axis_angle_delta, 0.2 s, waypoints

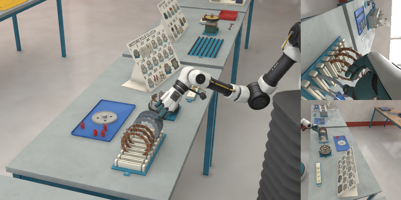R 565 -282 152, 54 -30 -78, 43 90 -5, 16, tips 15 32 124, 24 62 126, 7 63 125, -10 40 66, -21 39 60. Base. Camera 890 1239 1054, -16 -87 -47, -98 18 1

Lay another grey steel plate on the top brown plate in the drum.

position: 0.2 0.1 -0.2; rotation: 0.83 -0.13 -0.55 3.7; thumb: 0.0 0.0 0.0; index: 0.0 0.1 0.0; ring: 0.0 0.0 0.0; little: 0.0 0.0 0.0
base: 0.0 0.0 0.0
